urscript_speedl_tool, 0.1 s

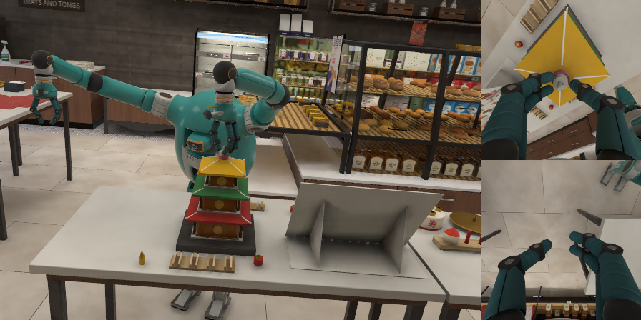R -739 416 1537, 1 100 0, 100 -1 7, 27, tips 0 -23 145, 12 21 147, -12 21 147. L -23 370 1192, 5 100 -3, -72 6 70, 24, tips 0 22 145, 12 -18 146, -12 -19 146. Base. Camera 678, 3 32 95, 100 -8 0

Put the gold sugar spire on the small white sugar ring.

speedl(in_tool([0.007, -0.013, 0.003, -0.01, 0.01, 0.06]), a=5) # right
rq_move(200) # right
set_thumb([0.000, 0.000, 0.000]) # right
set_index([0.000, 0.000, 0.000]) # right
set_middle([0.000, 0.000, 0.000]) # right
speedl(in_tool([-0.009, -0.010, -0.128, 0.00, 0.00, 0.00]), a=5) # left
rq_move(193) # left
set_thumb([0.000, 0.000, 0.000]) # left
set_index([0.000, 0.000, 0.000]) # left
set_middle([0.000, 0.000, 0.000]) # left
set_base([0.000, 0.000, 0.00])
